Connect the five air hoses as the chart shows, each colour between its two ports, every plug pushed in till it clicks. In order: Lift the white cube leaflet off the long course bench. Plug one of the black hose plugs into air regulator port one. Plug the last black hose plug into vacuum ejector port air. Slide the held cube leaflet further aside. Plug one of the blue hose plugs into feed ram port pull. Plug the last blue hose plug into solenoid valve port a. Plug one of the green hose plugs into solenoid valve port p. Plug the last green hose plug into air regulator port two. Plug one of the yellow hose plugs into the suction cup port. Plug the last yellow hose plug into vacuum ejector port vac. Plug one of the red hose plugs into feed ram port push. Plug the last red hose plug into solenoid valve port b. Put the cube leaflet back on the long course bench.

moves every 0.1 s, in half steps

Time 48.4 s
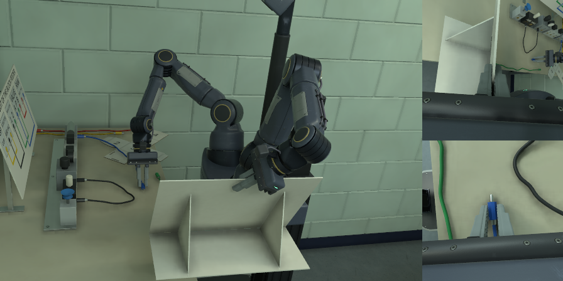C524 R460732633511590457403500475013e467635721 L530648504435571528482450585003e573587563

hold
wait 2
R491474508500504500500
R478450514500512500500
R462444523500532500500
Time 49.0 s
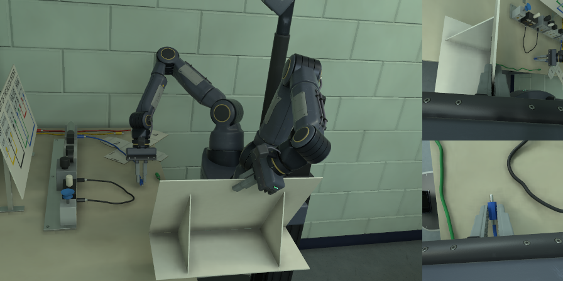C524 R457727634509590457402500479013e470632723 L530648504435571528482450585003e573587563

R446448531500554500500
R436460534500566500500
R430472538500568500500
R428480539498566501500
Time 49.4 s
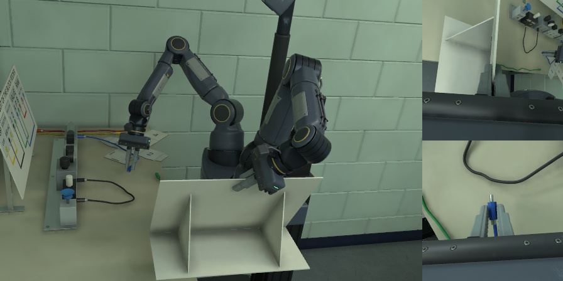C524 R444718641490590457403501524013e479619722 L531648504435571528481450585003e573587563

R426486543499568503500e521446457
R427494545501570502500e512450443
R427498545500570500500e504460437 L503498501
R427502545500568500500
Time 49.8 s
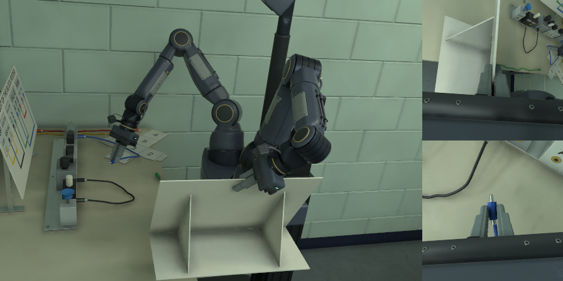C524 R427717650469589467428501570013e481610712 L531648504435571528481450585003e573587563

R430508543502566499500
R436526534502566499500
R444538523501560502500
R449532508501538502500
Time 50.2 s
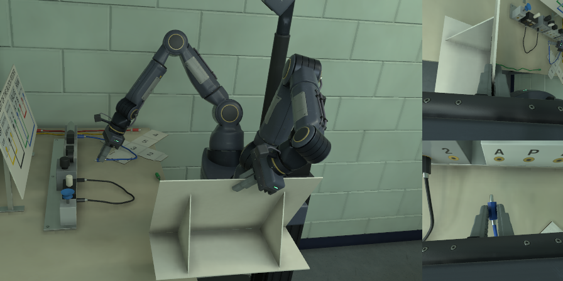C524 R412722657458590485469501595013e476608694 L530648504435571528481450585003e573587563

R457520498501516502500
R476512498
hold
hold
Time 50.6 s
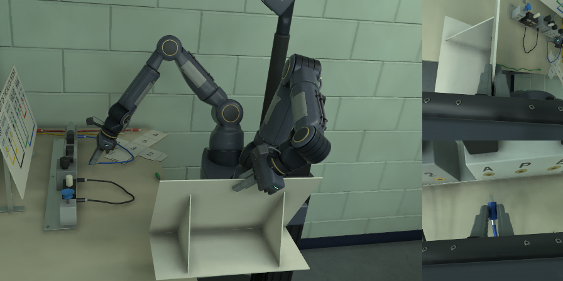C524 R406725657457589489476500597013e472611690 L530648504435571528482450585003e573587563

hold
R488498496
R473498493502500499500
R471500494
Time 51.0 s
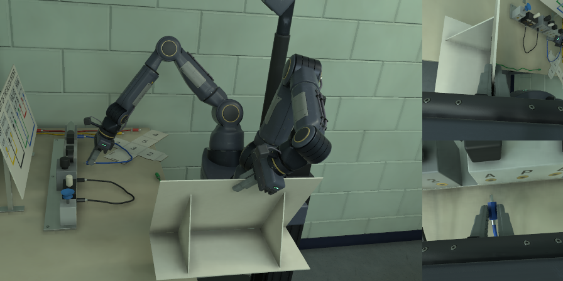C524 R403725656457590489476500597013e471613691 L531648504435571528481450585003e573587563

R475500494
R479498496
R482498497
R484498496
